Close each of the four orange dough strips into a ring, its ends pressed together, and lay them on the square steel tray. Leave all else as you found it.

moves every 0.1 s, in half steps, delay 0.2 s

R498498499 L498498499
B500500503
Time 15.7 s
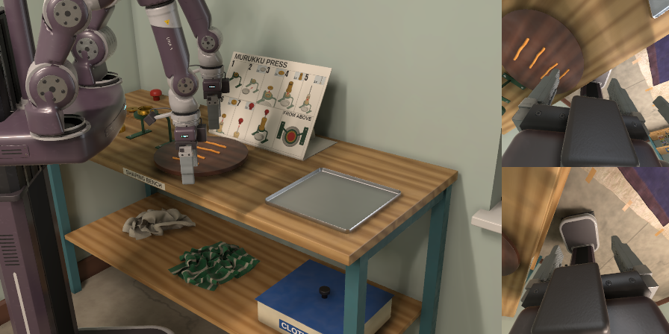C524 R458651579499600500501500400094e438527573 L470640646500600499502499400094e436523649

B501500510
B501499519
B502499529
B503498539
B504498549
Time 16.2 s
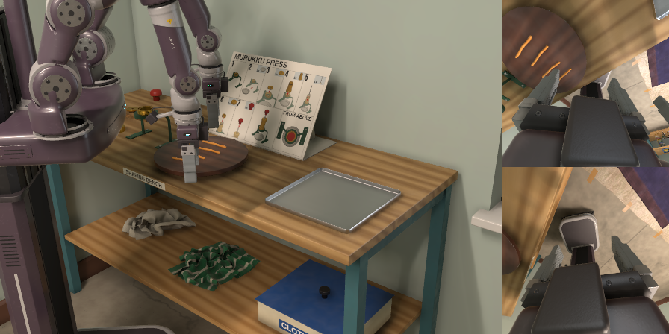C524 R459651582499600500505500400094e439527574 L469640650500600499505499400094e435523651

B504498557
B504498564
B504498570
B505498574
B505497580
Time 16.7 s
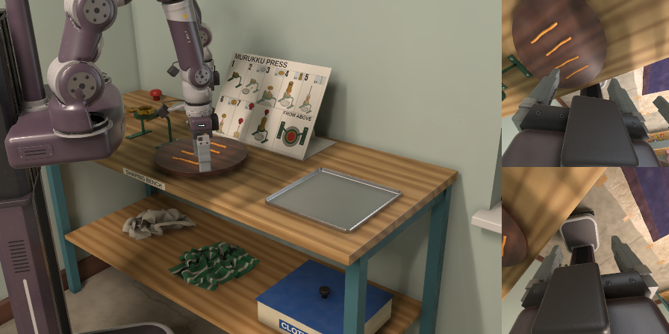C524 R465651598499600500524500403094e445527586 L460640666500600499525499403094e428523660

B506497584
B506497585
B506497585
B505497584
B506497583
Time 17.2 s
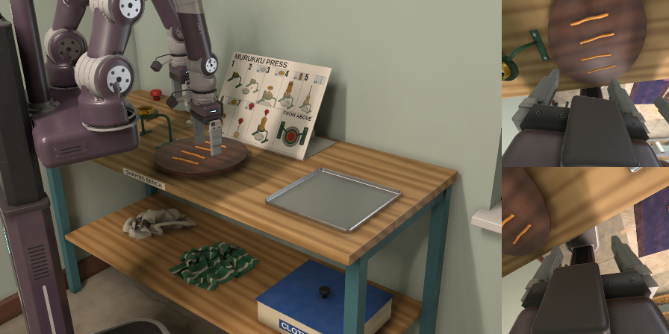C524 R466651623499600499551500414094e451527605 L442640687501600499552499414094e413523672

B506498579
B505498575
B504498570
B504497562
B504498556
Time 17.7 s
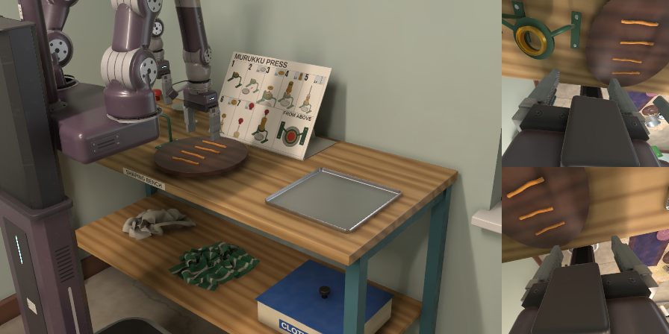C524 R460651647500600499573500432094e451527626 L419640702501600499574499433094e395523679

B503498546
B503499538
B502499528
B501499518
B500499508
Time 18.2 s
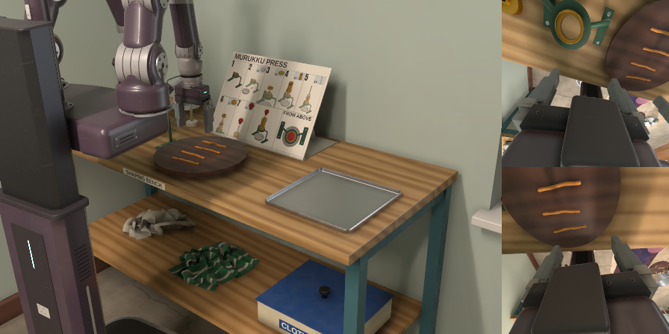C524 R453651660500600499584500446094e448527639 L403640707501600500585499447094e383523680

hold
hold
hold
hold
R499498504500494500500 L489498502500498500500
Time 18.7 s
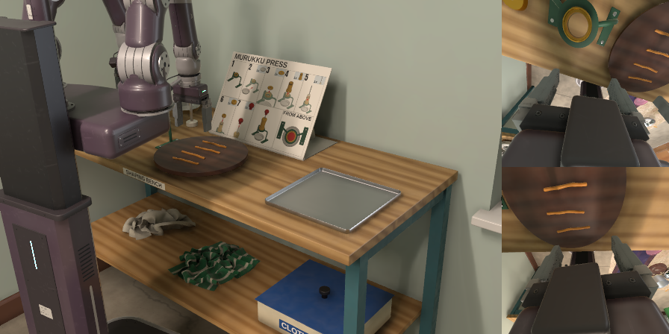C524 R452650662500600499585500448094e447527641 L401640707501600500586499449094e381523680

R501498509500488500500 L478496507500494500500
R503496520500476500500 L468494511500490500500
R504492529500464500460 L463492514502486501500
R506488541500452500460 L455488517502482501500
R507484548500444500460 L445486520500480500500
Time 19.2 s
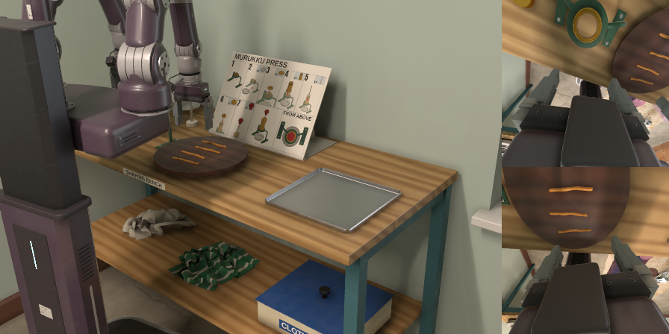C524 R453650665500600499591500459094e447527642 L397639709501600500588499453094e379522681

R508482552503442499470 L437484519500478500500
R507480550503440499500 L430484516500474500500
R507476550500438500500 L424482514499472502500
R507476550500440500500 L423482511501472503500
R508478552501440498500 L425488510501472503500
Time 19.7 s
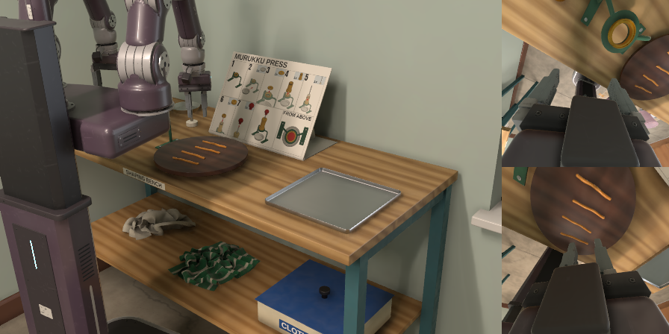C524 R455646678500600499600500509034e447528644 L381636714502600500596498472094e369520681

R508480550503440499500 L429492511499472502500
R508482550502440501500 L434496509499474502500
R510484553500440500500 L440498507501478503500
R508492546500448500500 L450498502501482503500
R507496537502458501500 L459498501500484500500
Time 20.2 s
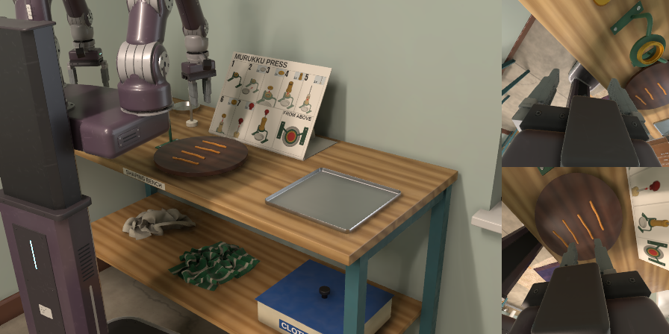C524 R457641692500600500580501560034e447530648 L363634717501600500600499496094e359518682

R506500528503474499500 L472498500500488500500
R505502521503488499500 L484498498
R502502511 L493498497501498503500
R501500503500500500500
R501498498
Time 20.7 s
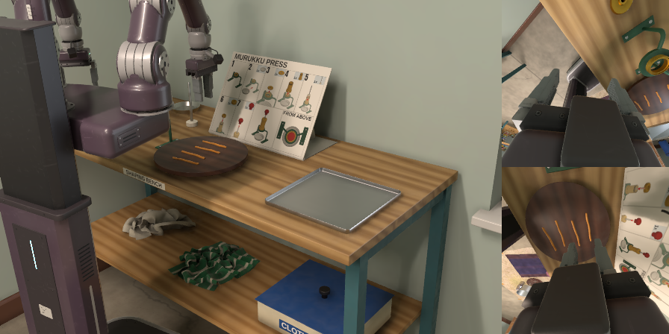C524 R458641701500600500561500579034e447534652 L355634718501600500600499506094e354518682

hold
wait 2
R500498496 L500496496
hold
hold
R501498496
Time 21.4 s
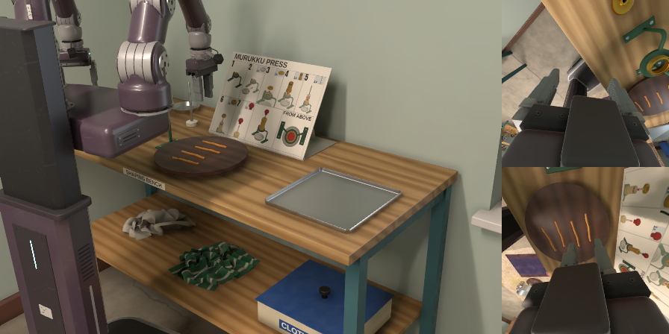C524 R458641701500600500562500579034e447534653 L355634717500600501600500506094e354518682

hold
hold
R501502498 L501502496
R501512498e500514500 L501512496e499514502
R499528497e500530500 L501528498e499530502
R499544497e501542503 L501542498e499544504
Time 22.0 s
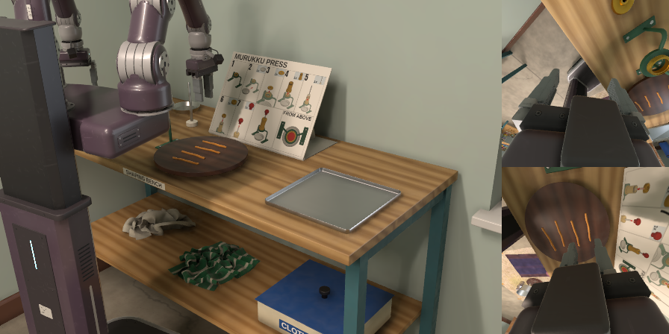C524 R458641701500600500562500579034e447534652 L355634717500600501600500506094e354518682

R501550498e502546505 L499550497e499548508
R501546496e501544503 L499546497e500544506
R501538498e500540500 L501538498e499540502
R499534497e501538498 L501534496e501538498
R500538496e500540500 L501538496e500540500
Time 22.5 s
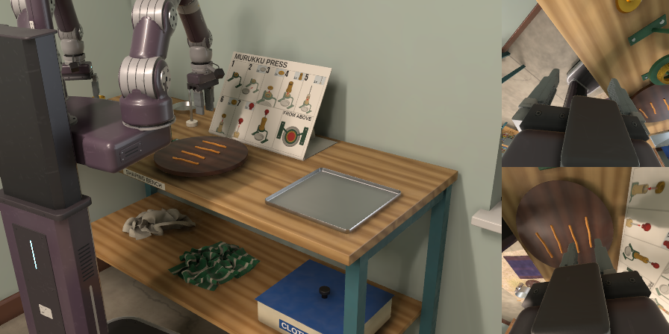C524 R458653701500600500562500579034e448544653 L355646717500600501600500506094e354528683

R501536496e500540500 L501536498e500540500
R501538498e500540500 L501536498e500540500
R501536498e500540500 L501536498e500540500
R501534498e500538500 L499534497e500538500
R501526498e500534496 L499528497e500534494
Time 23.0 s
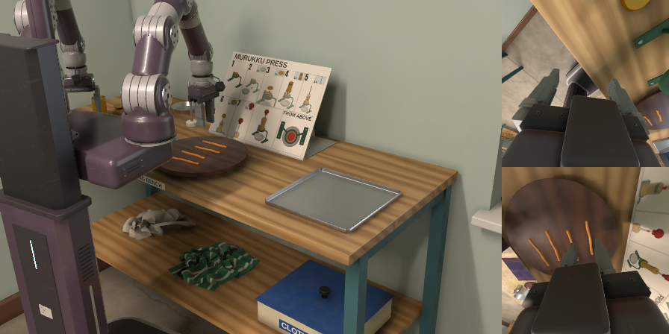C524 R458662701500600500562500579034e448555653 L355655717500600501600500506094e354538683

R501514498e500520496 Le500524489
L501502496
hold
hold
hold
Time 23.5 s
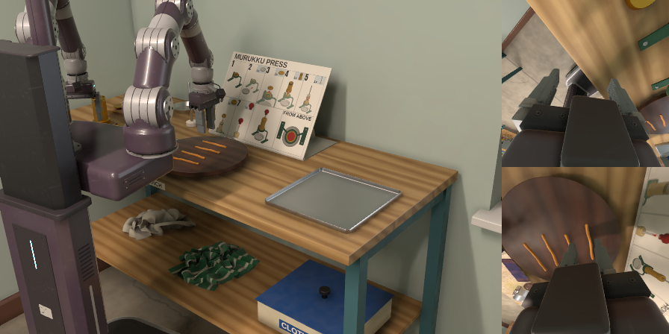C524 R458667701500600500562500579034e447561652 L355661717500600501600500506094e354545681

R485522518500506500486
R469544535502510501500
R472548534502510501500
R484534520
R493518506
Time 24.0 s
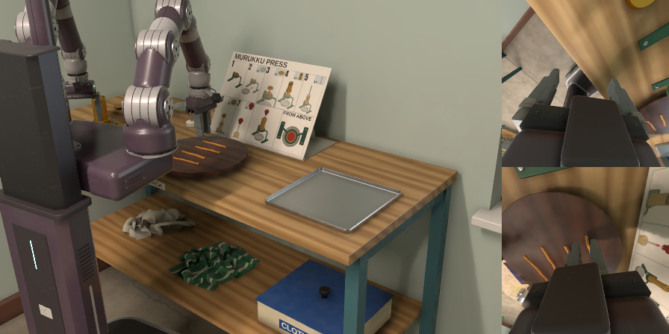C524 R454673705500600500565500576020e446565656 L355661717500600501600500506094e354545681

hold
hold
hold
hold
R500502500
R501506498
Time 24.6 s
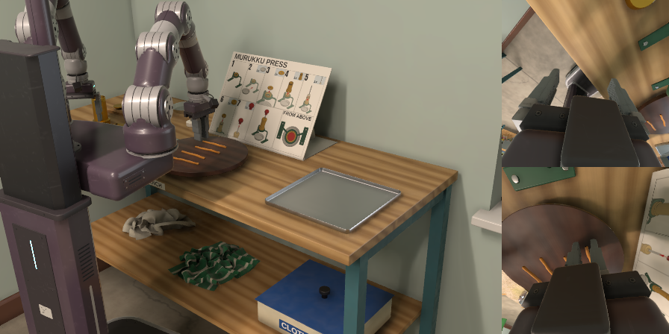C524 R453677707500600500566500575020e445569659 L355661717500600501600500506094e354545681

R499510497
R499510497
R501510498
R501508498
R501508498
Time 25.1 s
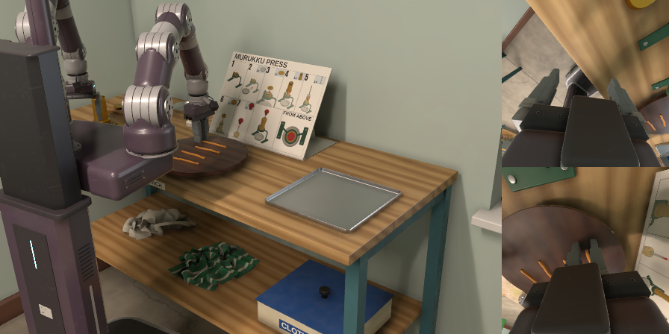C524 R453679707500600500566500575020e445571660 L355661717500600501600500506094e354545681

R501498498
hold
hold
hold
hold
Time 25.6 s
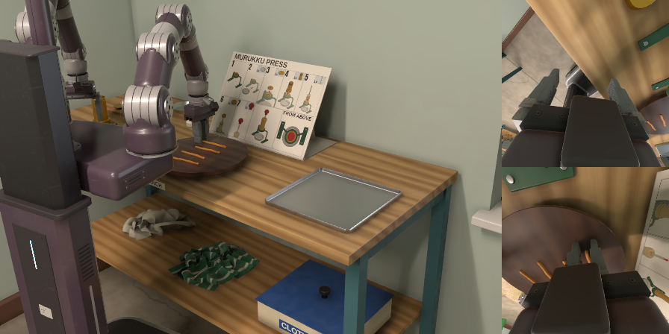C524 R453680707500600500566500575020e445571660 L355661717500600501600500506094e354545681

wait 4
R501496496
R502494494
R501496496
R501500498500500500487
hold
hold
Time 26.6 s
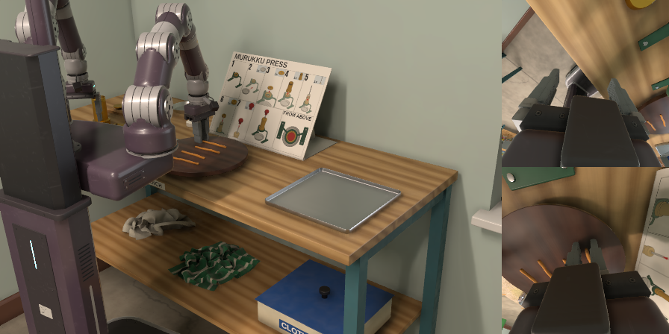C524 R453679707500600500566500575020e445571660 L355661717500600501600500506094e354545681

hold
R501498498500506500500
R503498499500530500500
R506498502500554500500
R509498504500568500500
R513498505500570500500
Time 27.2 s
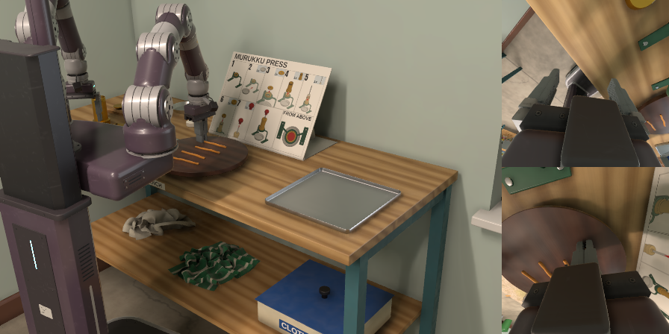C524 R453679707500600500572500569005e445571660 L355661717500600501600500506094e354545681

R516498504502572501500
R516498504502572501500
R516498502500572500500
R519498501500572500500
R522500500502570501500
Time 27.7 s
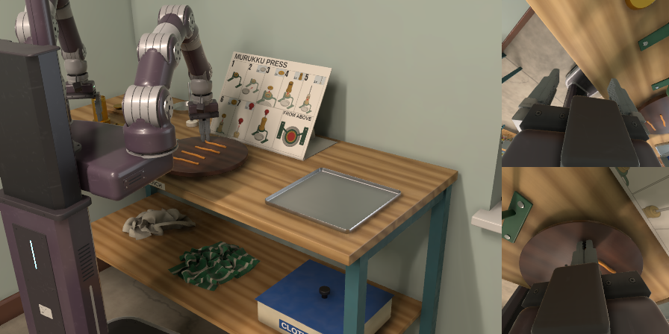C524 R456679709500600500599500514005e447572660 L355661717500600501600500506094e354545681

R522500498502570501500
R524498494499572502500
R524498494499572502500
R526498493500572500500
R527498491500570500500
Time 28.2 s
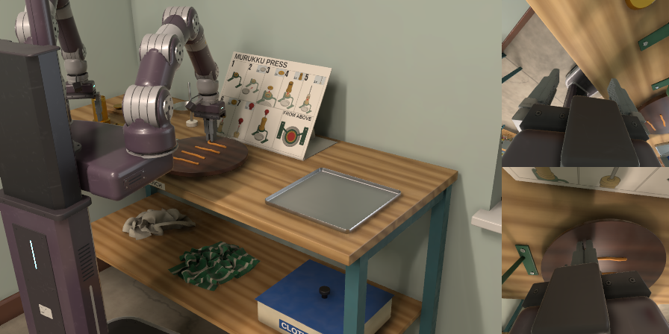C524 R462679709500600500587500451005e450573660 L355661717500600501600500506094e354545681

R528498489502570501500
R527498487502572501500
R528498483500572500500
R528498483500572500500
R529498481500572500500
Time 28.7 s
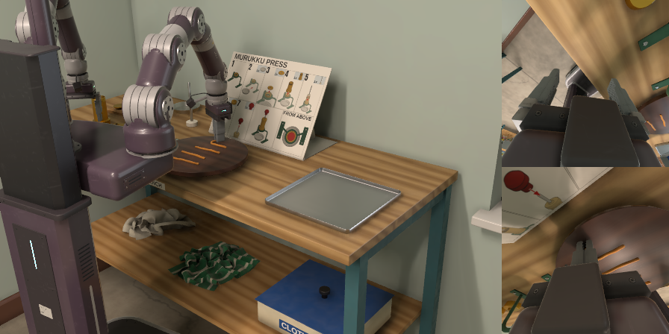C524 R469679707500600500541500409005e454573659 L355661717500600501600500506094e354545681

R528498478500572500500
R526498476500572500500
R526498476500570500500
R525498475500568500500
R523500474500564500500
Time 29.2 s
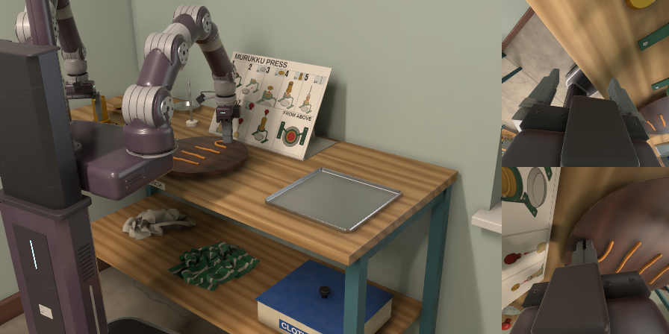C524 R476679703500600500477500403005e458572657 L355661717500600501600500506094e354545681

R515500482500540500500
R512498490500516500506
hold
hold
R499498497
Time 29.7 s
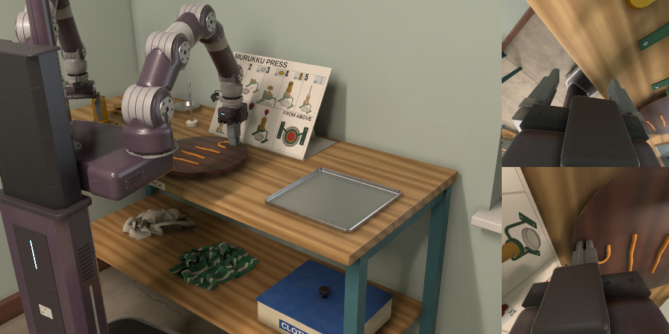C524 R481679698500600500438500421006e462571655 L355661717500600501600500506094e354545681

R499496497
R501486498
R500476496500500500540
R493478484500500500540
R489488472500500500531
R489496472
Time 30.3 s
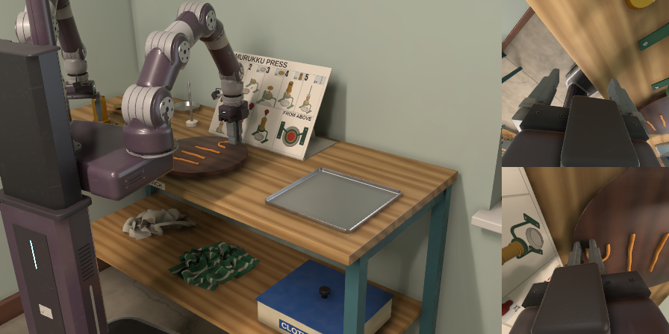C524 R481678698500600500439500421016e461569654 L355661717500600501600500506094e354545681

R492500477
R494502487
hold
hold
hold
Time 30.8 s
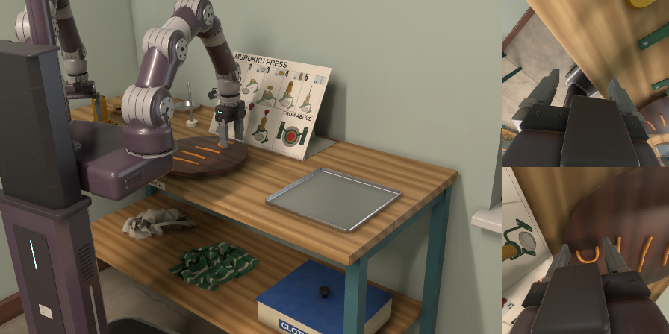C524 R479676692500600500438500421062e460566651 L355661717500600501600500506094e354545681

R497506501500496500500
R496512505500492500500
R497514503
R500512500
hold
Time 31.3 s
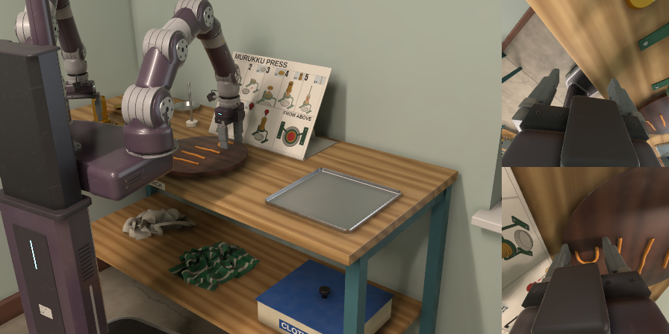C524 R478678693500600500441500419062e460567652 L355661717500600501600500506094e354545681

R501502498
hold
R499498497503500499461
hold
R499498497500498500500
hold
